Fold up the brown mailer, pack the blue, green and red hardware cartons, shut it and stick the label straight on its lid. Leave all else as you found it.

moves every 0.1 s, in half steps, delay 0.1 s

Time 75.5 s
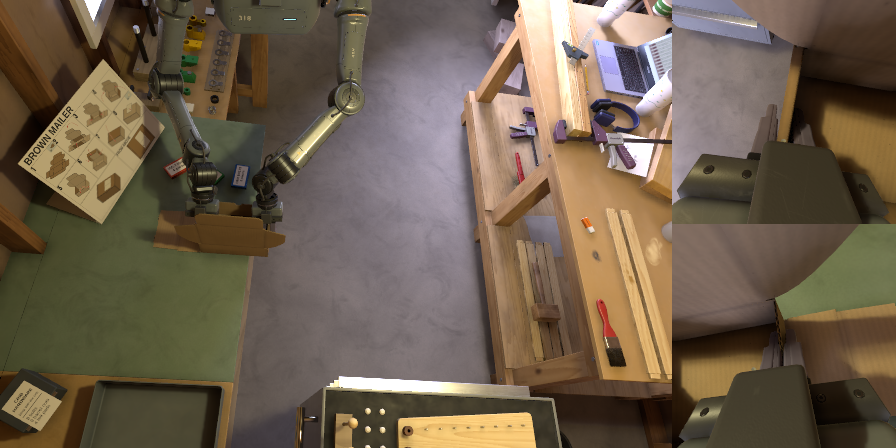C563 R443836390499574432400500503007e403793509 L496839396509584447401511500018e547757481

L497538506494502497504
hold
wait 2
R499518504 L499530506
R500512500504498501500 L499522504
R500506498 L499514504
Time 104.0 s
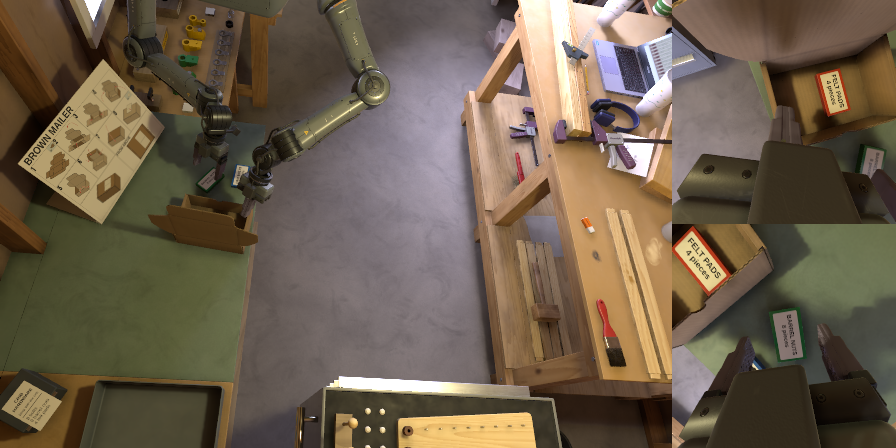C563 R441824447479593470418500557080e387775524 L476814404472584454415500552000e561734471

R499524504
R499546508
R501558508500502500500
R501560504
R500550500
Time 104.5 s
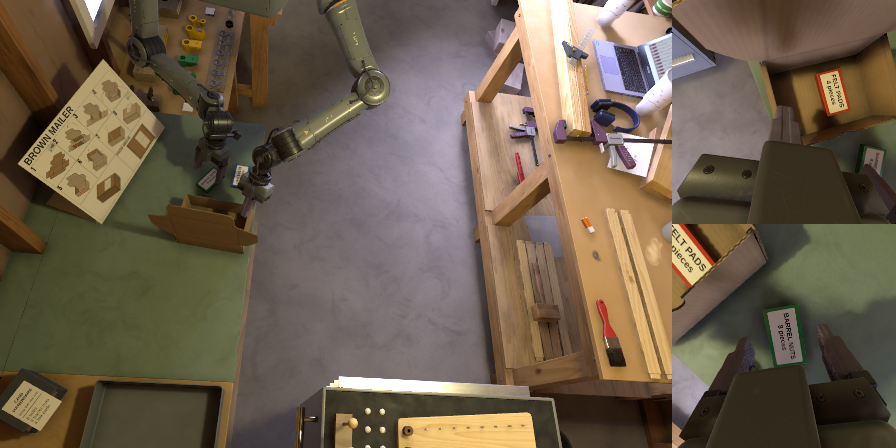C563 R441834448479593471418499558080e390776527 L476814404472584454415500552000e561734471

R500538500
R498522500
hold
R500500500
R500500500500500500460
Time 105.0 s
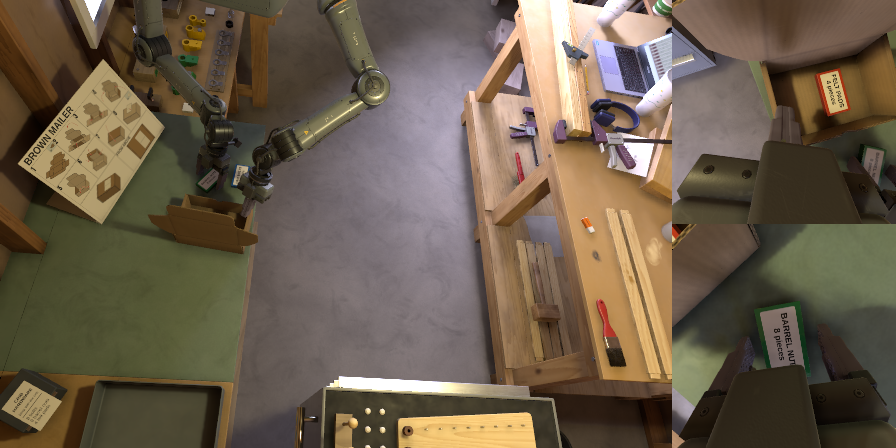C563 R441841448479593471418500558080e392777529 L476814404472584454415500552000e561734471

R500500500500500500460
R500498500500500500460
hold
R500500500500500500460
R500500500500500500460
R500500500500500500460
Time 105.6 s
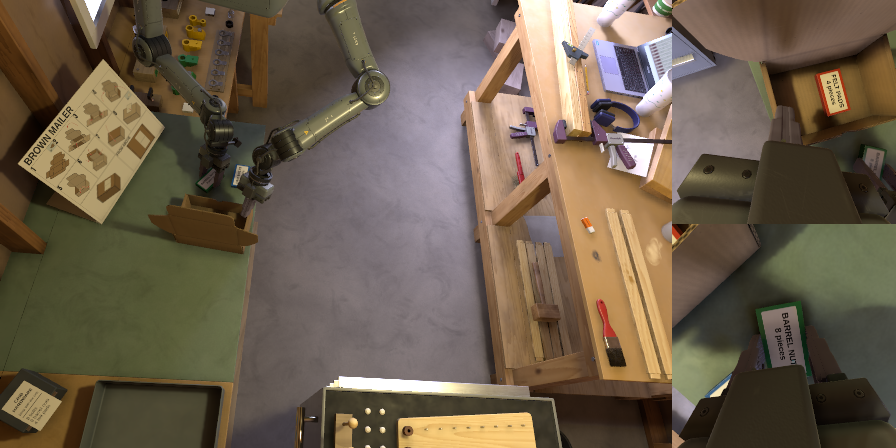C563 R441841448479593471418500558051e392777529 L476814404472584454415500552000e561734471

R500500500500500500490
R500500500500500500490
R500500500500500500490
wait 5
R500476500
R500448500
R500422498500498500500
R503408492500492500500
R513420455500472500500
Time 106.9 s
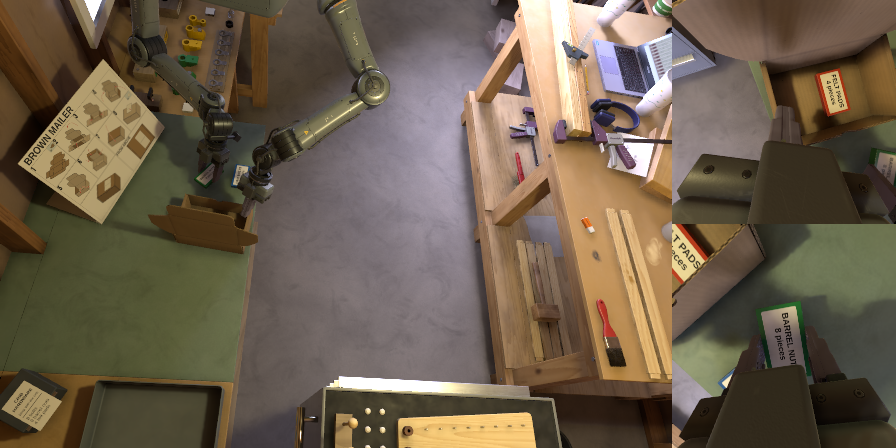C563 R441828448480593470417500556051e387775525 L476814404472584454415500552000e561734471

R523442414502454500500
R526464391500452500500
R519480380498456500500
R509494380498466500500
R504504387498478500500e550462436
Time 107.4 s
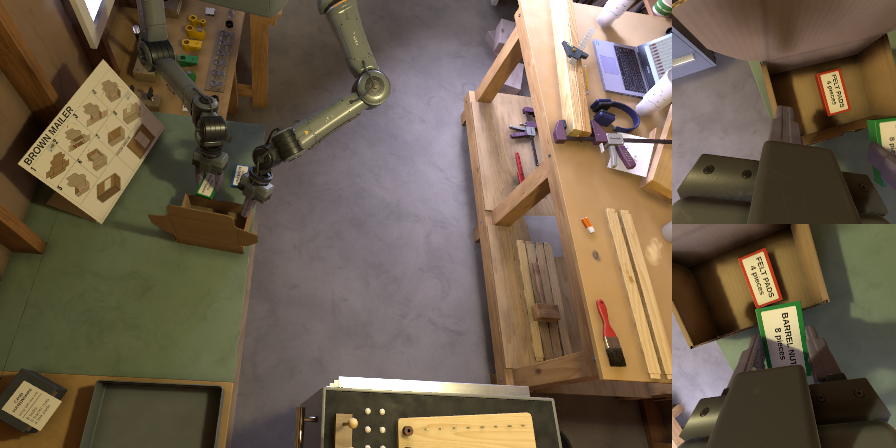C563 R446816422492593465402500521051e403772516 L476814404472584454415500552000e561734471

R503520411500488500500e535460440
R499534435
R499550464498498500500
R499558482
R497558493
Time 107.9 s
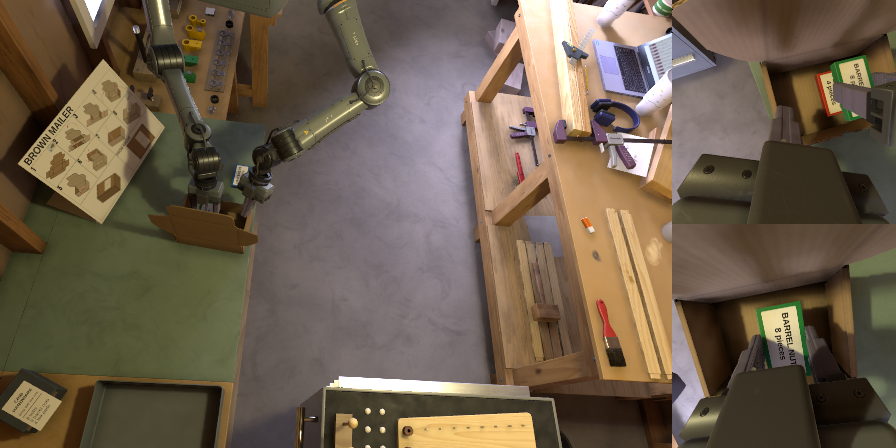C563 R446826404495593465401500512051e411763504 L476814404472584454415500552000e561734471

R498552498
R500540500
R500526500500500500517
R500512500
hold
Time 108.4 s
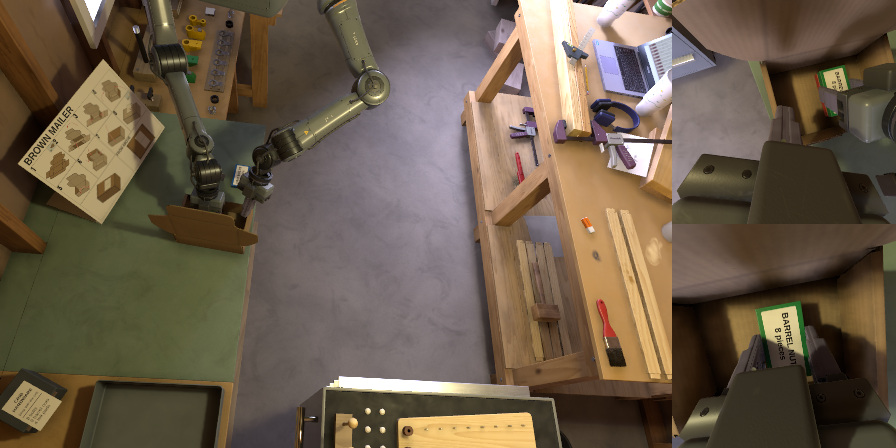C563 R446837403495593464401500512051e413761503 L476814404472584454415500552000e561734471

R500500500
hold
hold
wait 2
R500468500
R500438502
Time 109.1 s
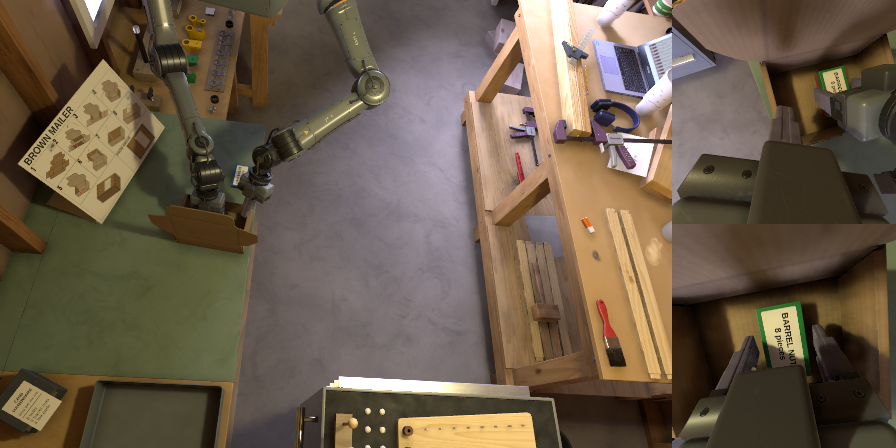C563 R446836403495593465401500512068e412762503 L476814404472584454415500552000e561734471

R501426510
R503430521500500500512
R511452538498500500500
R518478557496500501500
R534492584494498501500
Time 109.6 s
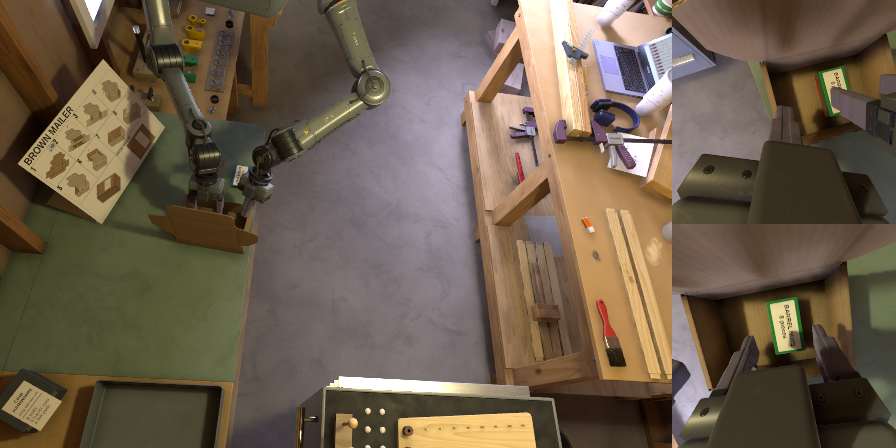C563 R448819409496593463401500512068e406769511 L476814404472584454415500552000e561734471

R546498604494496501500
R548502612494498501500
R548506612494498501500
R547516608494498501500
R542526601494498501500
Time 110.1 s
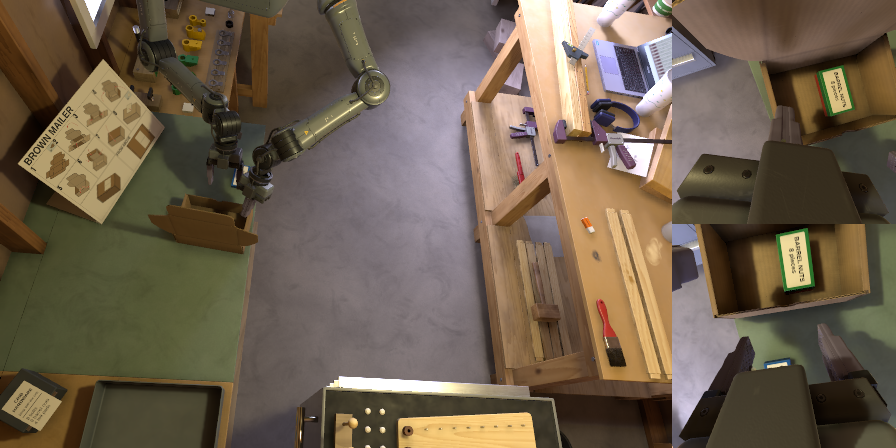C563 R460818438495590456401500510080e394775522 L476814404472584454415500552000e561734471

R533526578496498499500
R523520552498498500500
R510510526
hold
R500502500500500500500
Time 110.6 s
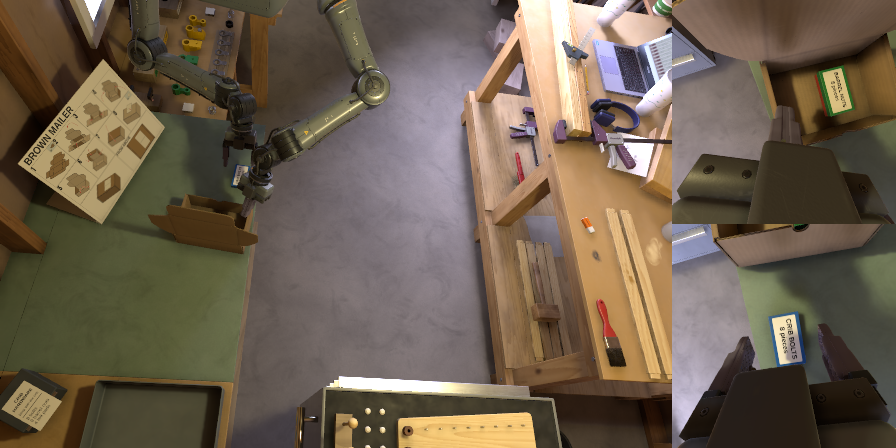C563 R467823453496588453400500509080e390774522 L476814404472584454415500552000e561734471

hold
hold
hold
hold
R500524502
R500550502
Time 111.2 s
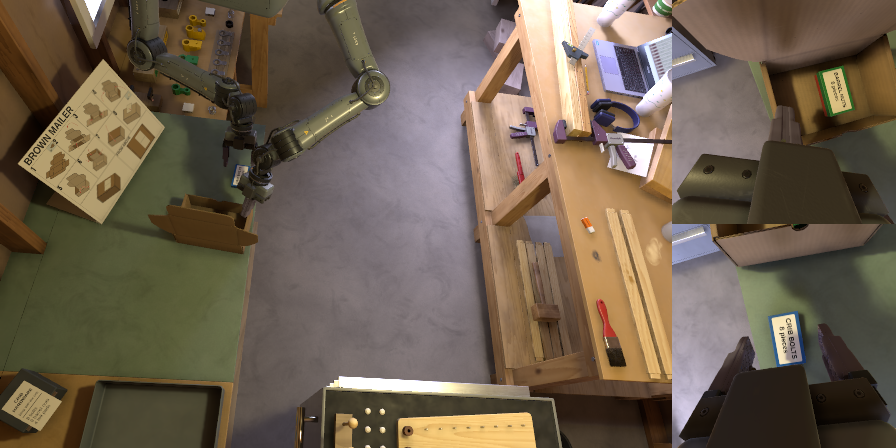C563 R467824453496588453400500509080e391775523 L476814404472584454415500552000e561734471

R500560502
R500558500
R500550500
R500538500
R500522502
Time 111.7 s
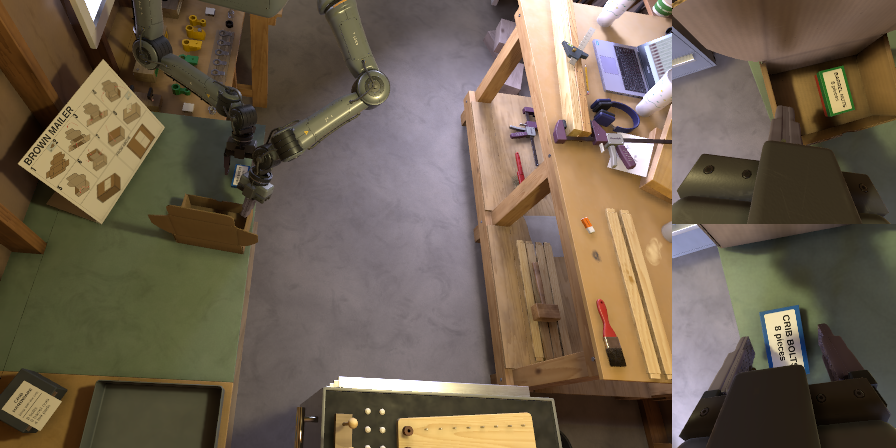C563 R467839454496588453400500509080e395776526 L476814404472584454415500552000e561734471

hold
hold
R500500498500500500460
R500500498500500500460
R500498500500500500460
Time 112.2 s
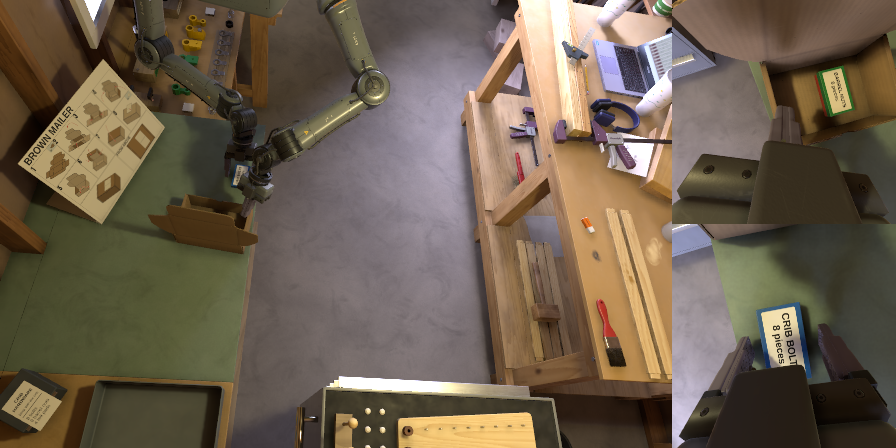C563 R467841454496588453400500509080e395776527 L476814404472584454415500552000e561734471

hold
hold
R500500500500500500460
R500500500500500500460
R500500500500500500490
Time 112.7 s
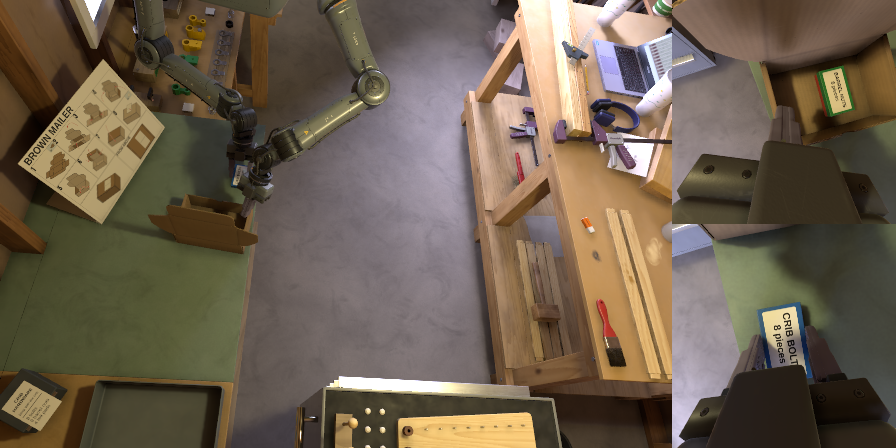C563 R467841454496588453400500509051e395776527 L476814404472584454415500552000e561734471

R500500500500500500490
R500500500500500500490
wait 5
R500474500
R500444500
R500422498
R499418496
R487432476
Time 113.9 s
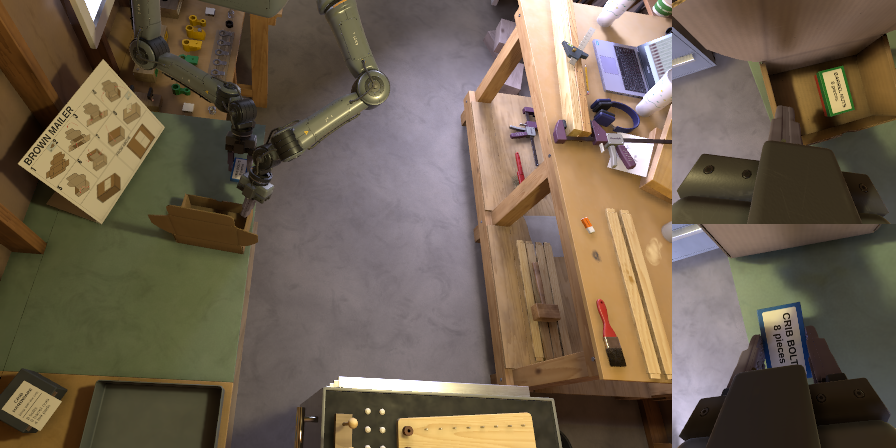C563 R467826454496588453400500509051e391775523 L476814404472584454415500552000e561734471

R475450450500502500500
R459464417500504500500
R451474394
R447484381498502500500
R449490377498504500500
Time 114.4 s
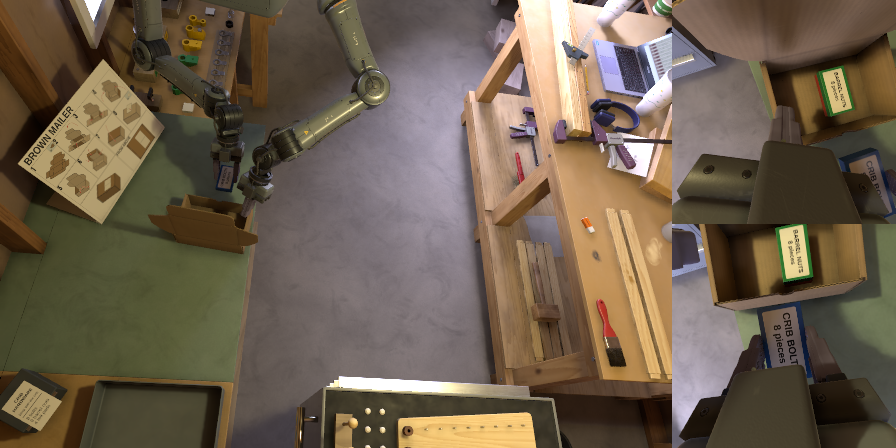C563 R455817430495589454401500511051e396774520 L476814404472584454415500552000e561734471

R456498383
R467506394e530470448
R476526418e523472455
R482546441
R494558469
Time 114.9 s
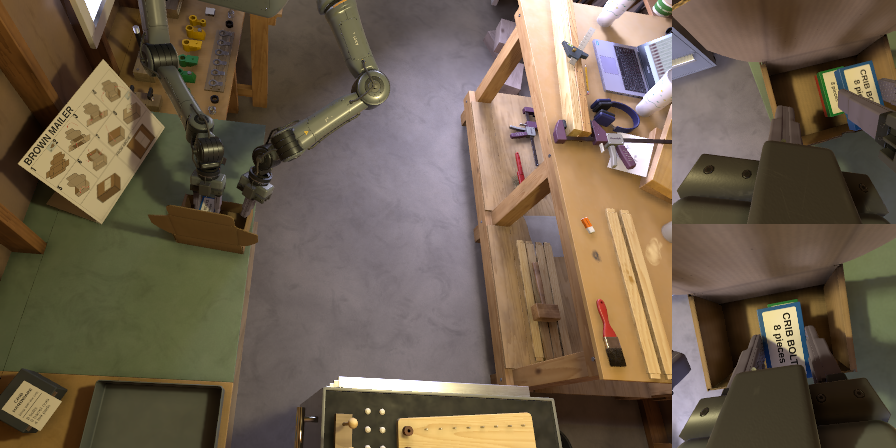C563 R446822405494589454401500512051e405767509 L476814404472584454415500552000e561734471

R499556490
R500544498
R500530500500500500516
R500514498
hold
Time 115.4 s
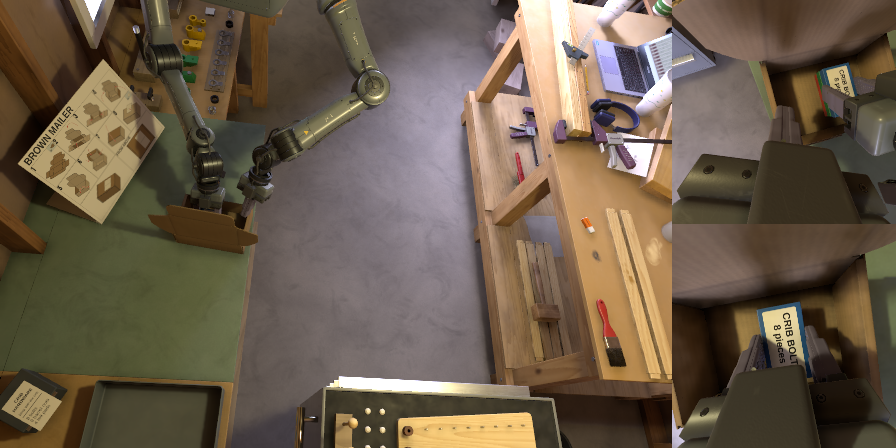C563 R446833403494588454401500512051e408766507 L476814404472584454415500552000e561734471

hold
R500500502
hold
hold
hold
R500470502 L501520504
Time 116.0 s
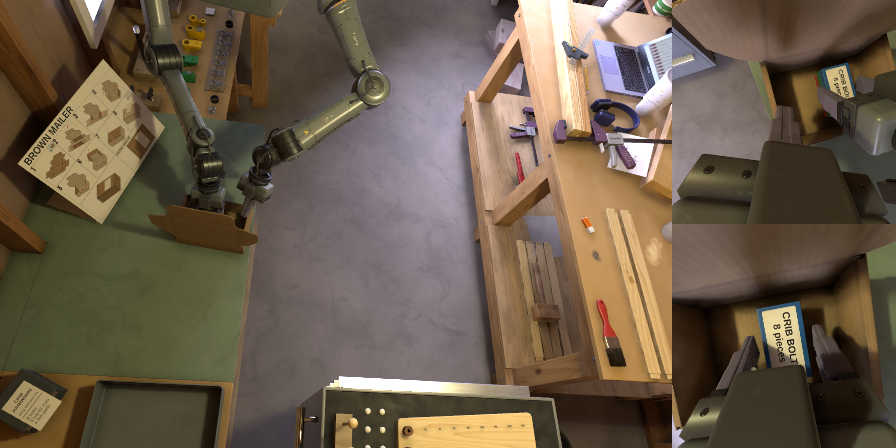C563 R446833403494588454401500512067e407766507 L476814404472584454415500552000e561734471

R501442506498500500460 L503540508
R500436512498496500460 L501542508
R494444515496490501460 L501532506
R460456508490478501500 L501526504
R421466501484466498460 L499522506
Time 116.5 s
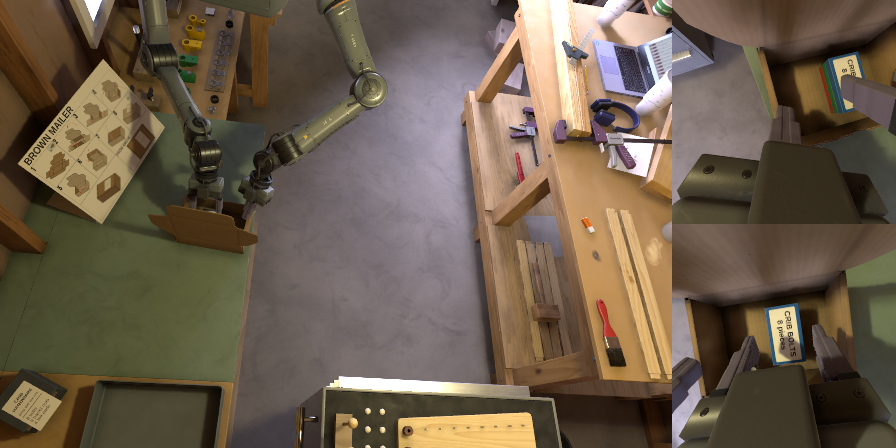C563 R445818406497587450400500506058e399770513 L477823406472584454415500552000e560738473

R391476498482460497460 L499520506
R381480495482460499464 L501520506
R381484483488458500500e468504512
R388484466494456499500e473482464
R405486444498458500500
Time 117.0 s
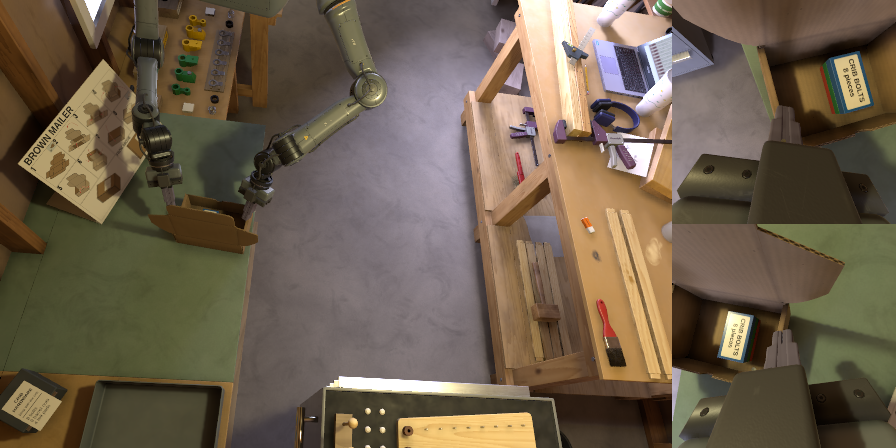C563 R415812403519579442405499468000e388773520 L476823406471583453415500552000e560738473

R431492429500462500500
R469500423502474498500
R502508432502488498500
R520512458
R523512491
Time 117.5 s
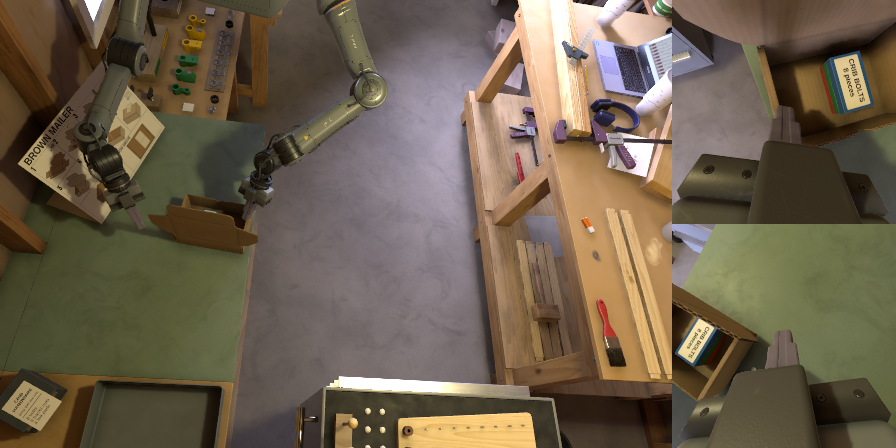C563 R404811384534578448416501445000e384756497 L476823406471583453415500552000e560738473

R526510530
R532508559
R540510571500506502500
R549510568500514500500
R559506555500524500500
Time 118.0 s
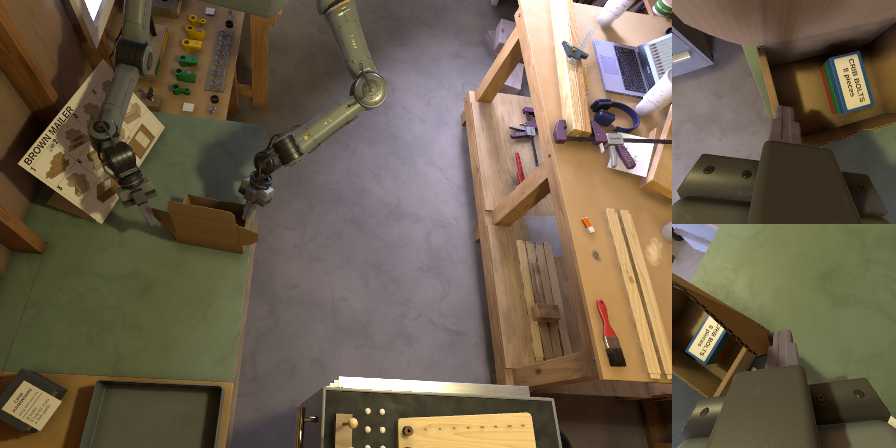C563 R412813395531579447414499449000e388769512 L476823406472584453415500552000e560738473

R559504539500532500500
R559502523500536500500
R555500510500536500500
R550500493500536498500
R544500478500536498500
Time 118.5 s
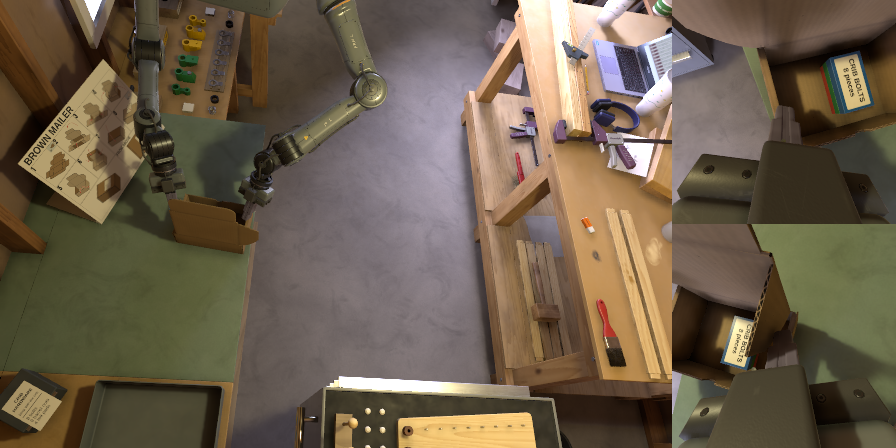C563 R427814401514579440402500478000e393773519 L476823406472583453415500552000e560738473

R538500463500536500500
R533500456500534500500
R523500453500530500500
R514500462498524502500
R501496504498514502500
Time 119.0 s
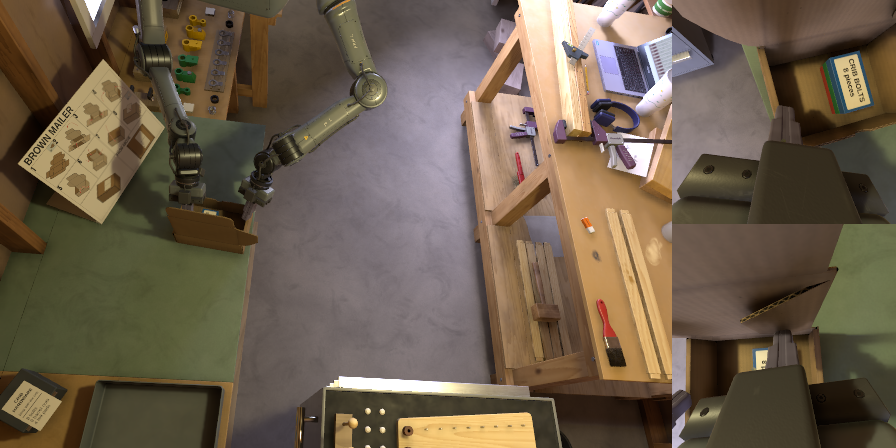C563 R436814390495579439400500509000e402765505 L476823406471583453415500552000e560738473

R495498552500504500540
R490502571504496499540
R486502567509488495540
R465502547513480492540
R439504534516474490540
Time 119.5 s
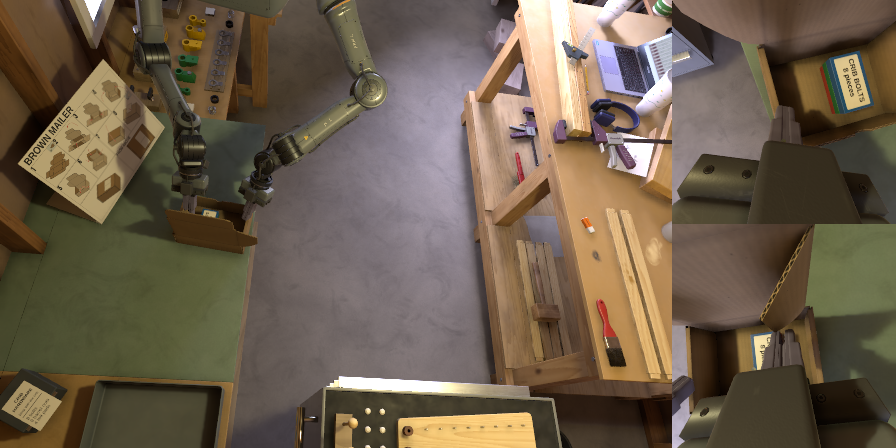C563 R434814403498581442400502506019e397773518 L476823406471583453415500552000e560738473

R422504523518474490540
R420506521518474490540
R433508517518472488539
R454514513518470490500
R486528502511468495500
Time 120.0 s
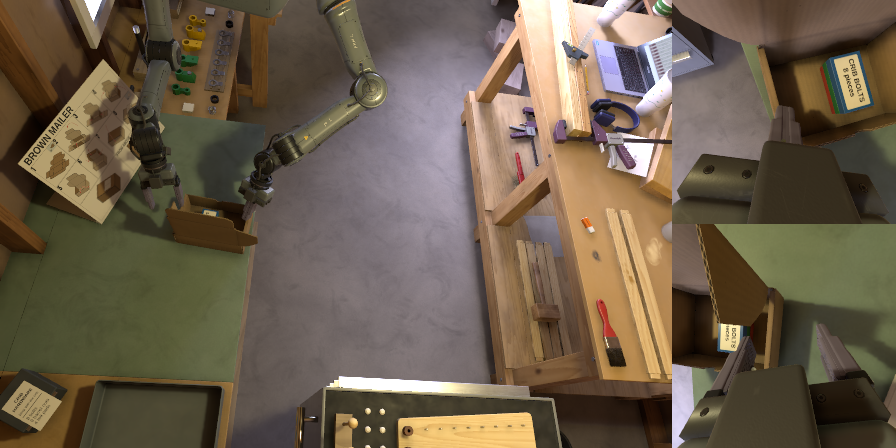C563 R415815408520588458403514481091e406773519 L476823406471583453415500552000e560738473

R507544493504468499500
R509544495502478500500
R500534498500490500500
R500530502500496500500
R499526504
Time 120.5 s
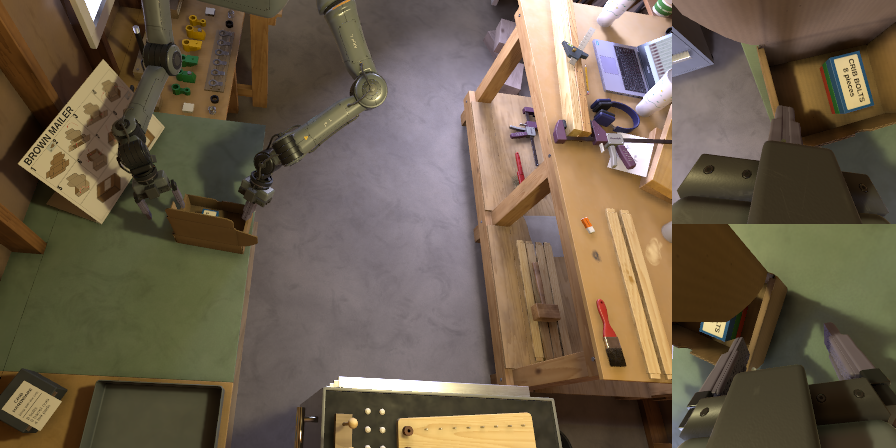C563 R415825407530589466409516462094e404770513 L476823406471583453415500552000e560738473

R497520504
L501520506
hold
hold
L501494506500500500500
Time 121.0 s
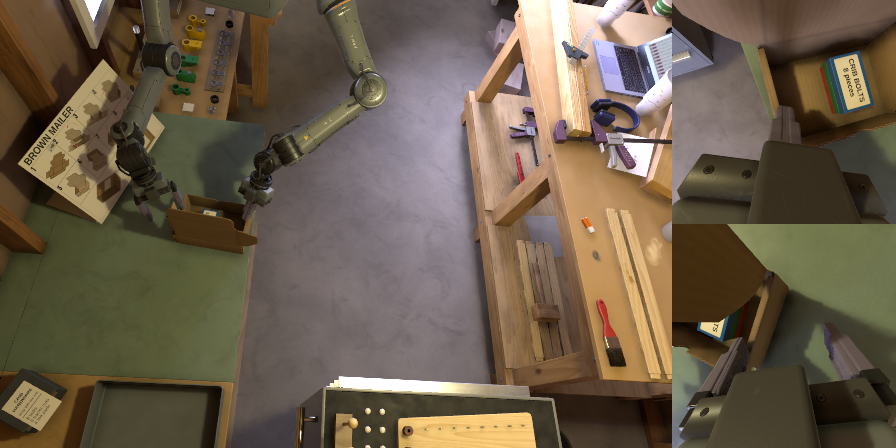C563 R415826407532589467410518461094e404770512 L476823406471583453415500552000e560738473

L506468503500502500500
L530452488495506503500e534466503
L557452472493512505500
L573464456493518505500
L572474438493520507500
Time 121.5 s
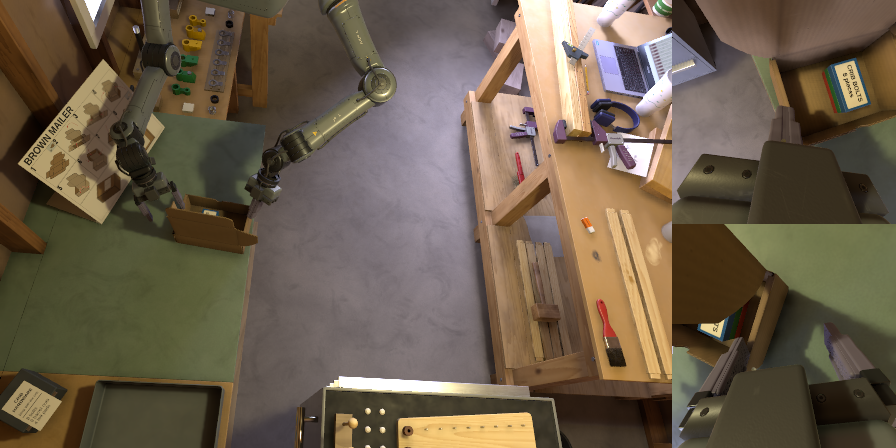C563 R415826407532589467410518461094e404770512 L485813402466581452418500558000e569731475

L555484413495524505500
L531492397498526502500
L502500401500520500500
L485508421500512500500
L475512450
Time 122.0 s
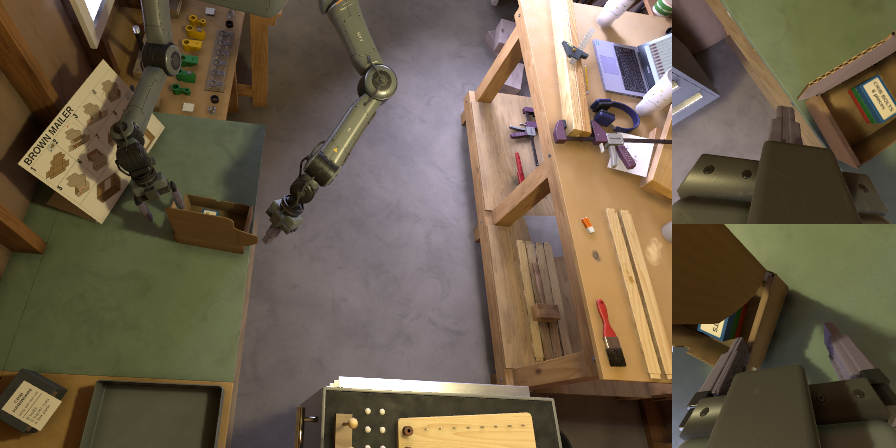C563 R415826407532589467410518461094e404770512 L493811377454579458432500573000e557729466

L473514478
L477512519500500498500e500500500
L484508556
L483508574500496500500
L472510581500490500500
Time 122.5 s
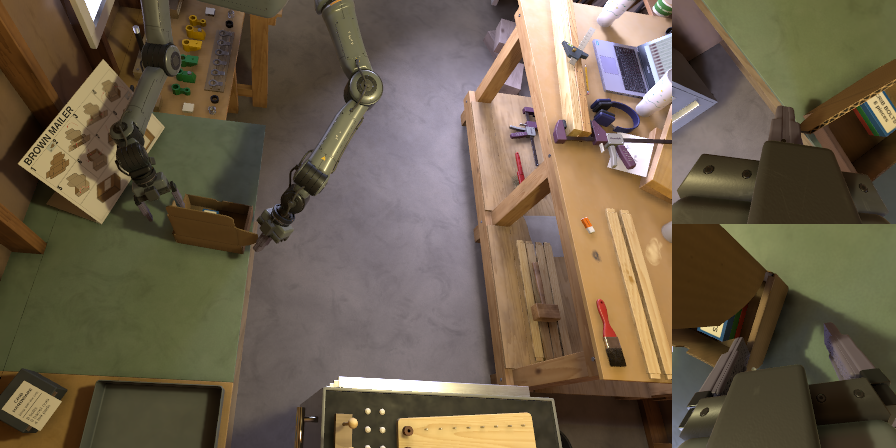C563 R416826407532589467410518461094e404770512 L488813379455579458432500574000e559730468

L457508575500480500500
L451504560500468500500
L450502541500464502500
L448502527500464502500
L446500508502462500500e450522485
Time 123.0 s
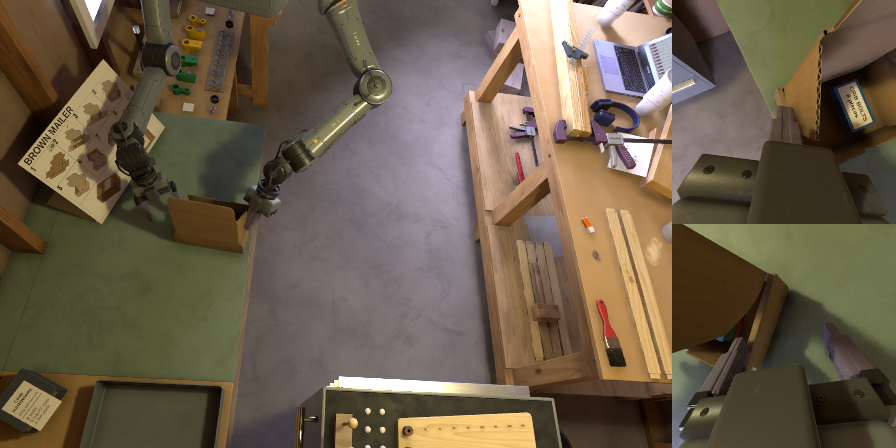C563 R415826407532589467410518461094e404770512 L477814394467579448416500554000e560736472

L447502492502462500500e435520476
L449502474500464500500
L454502467500466500500
L461500460500468500500
L473502464500474500500
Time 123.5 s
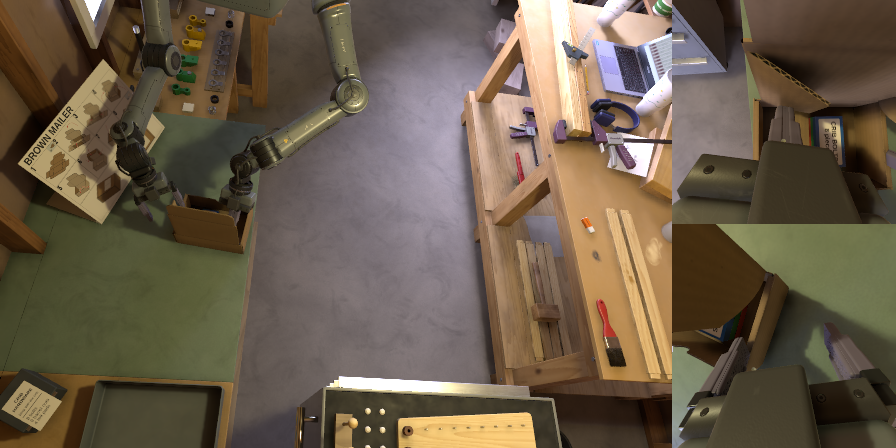C563 R415826407532589467410518461094e404770512 L465814389486579440403500523000e540742466

L495498503500486500500
L516498545500496500540
L523500562498502498540e546504517
L514490559497508493540e539496512
L498454542494518485540e524484499
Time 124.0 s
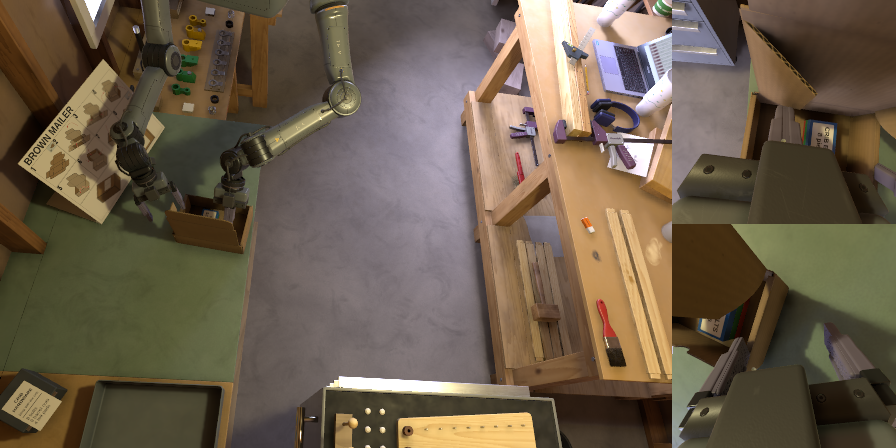C563 R415826407532589467410518461094e404770512 L465813395492578438401502515000e545743469

L484416524491528477540e506474485
L477388509488532472540e489470476
L469378504488532472540e471472474
L458380494492530475540e450468467
L451386479494528475533e431460460
